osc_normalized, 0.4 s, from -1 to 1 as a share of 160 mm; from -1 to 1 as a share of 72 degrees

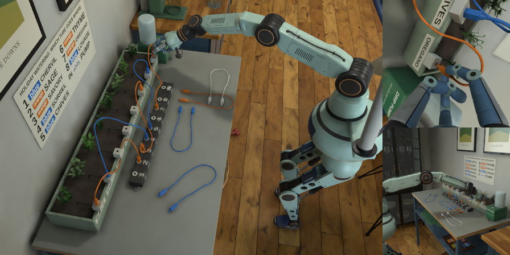R 834 -192 970, 80 17 -57, 58 2 82, 16, tips 0 26 102, 10 1 144, -11 3 143. Base. Camera 417 1136 2072, 11 -63 -77, -98 -18 1

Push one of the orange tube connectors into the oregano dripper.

[-0.005, -0.004, -0.051, 0.000, 0.000, 0.000, 0.98, 0.000, 0.000, 0.000, 0.000, 0.000, 0.000, 0.000, 0.000, 0.000, 0.000, 0.000, 0.000]
